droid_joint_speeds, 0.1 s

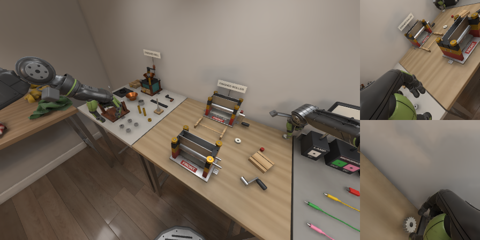R joints 91 51 -116 56 65 -49 48, 606 -550 37, -12 -23 -97, 87 -49 1, 22, tips 14 21 124, 15 73 125, 7 44 74, -10 40 66, -21 39 60. L joints 100 75 -84 104 110 -70 -21, 452 307 232, 0 0 -100, -64 77 0, 36, tips 15 -21 125, 24 -72 125, 6 -73 126, -10 -41 66, -21 -39 60. Torso joints 433. Base. Camera 106 6 549, 74 6 -67, 8 -100 0

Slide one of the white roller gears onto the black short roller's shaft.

[-0.15, -0.05, 0.02, -0.09, -0.04, 0.11, 0.06, 0.77, 0.000, 0.000, 0.000, 0.000, 0.000, 0.000, 0.000, 0.000, 0.000, 0.000, 0.000, 0.000, 0.000, 0.000, 0.000, 0.00, 0.00, 0.00, 0.00, 0.00, 0.00, 0.00, 0.62, 0.000, 0.000, 0.000, 0.000, 0.000, 0.000, 0.000, 0.000, 0.000, 0.000, 0.000, 0.000, 0.000, 0.000, 0.000, 0.000, 0.000, 0.000, 0.00]
